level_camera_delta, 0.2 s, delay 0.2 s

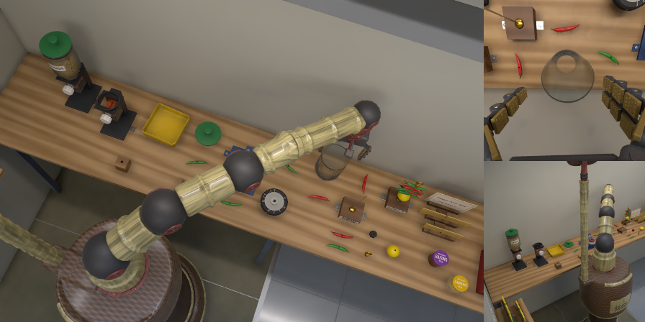R 433 1404 616, 0 100 0, -96 0 27, 124. Base. Camera 1604, 6 92 38, 100 -6 0

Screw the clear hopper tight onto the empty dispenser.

R498504500500500500500 B500500500
